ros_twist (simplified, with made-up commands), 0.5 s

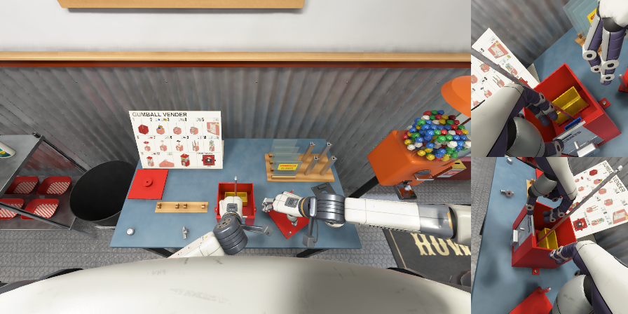R 331 -161 171, 0 -1 -100, 51 86 -1, 96, tips 15 -11 123, 23 105 125, 6 105 125, -10 40 66, -21 39 59. L 342 -1 160, 5 2 -100, -100 2 -5, 26, tips 15 -26 124, 24 -68 125, 6 -67 125, -10 -40 66, -22 -39 59. Base. Head 0 56. Camera 121 0 865, 56 0 -83, 0 -100 0

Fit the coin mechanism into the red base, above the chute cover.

right_twist: {linear: {x: 0.000, y: 0.000, z: 0.000}, angular: {x: 0.00, y: 0.00, z: 0.00}}
right_gripper: {position: 0.096}
right_thumb: {thumb_x: 0.000, thumb_y: 0.000, thumb_z: 0.000}
right_index: {index_x: 0.000, index_y: 0.000, index_z: 0.000}
right_middle: {middle_x: 0.000, middle_y: 0.000, middle_z: 0.000}
right_ring: {ring_x: 0.000, ring_y: 0.000, ring_z: 0.000}
right_little: {little_x: 0.000, little_y: 0.000, little_z: 0.000}
left_twist: {linear: {x: 0.000, y: 0.000, z: 0.000}, angular: {x: 0.00, y: 0.00, z: 0.00}}
left_gripper: {position: 0.072}
left_thumb: {thumb_x: 0.000, thumb_y: 0.077, thumb_z: -0.005}
left_index: {index_x: -0.016, index_y: -0.073, index_z: -0.004}
left_middle: {middle_x: -0.001, middle_y: 0.047, middle_z: -0.100}
left_ring: {ring_x: 0.000, ring_y: 0.000, ring_z: 0.000}
left_little: {little_x: 0.000, little_y: 0.000, little_z: 0.000}
cmd_vel: {linear: {x: 0.000, y: 0.000}, angular: {z: 0.000}}
head: {pan: 0.00, tilt: 0.00}
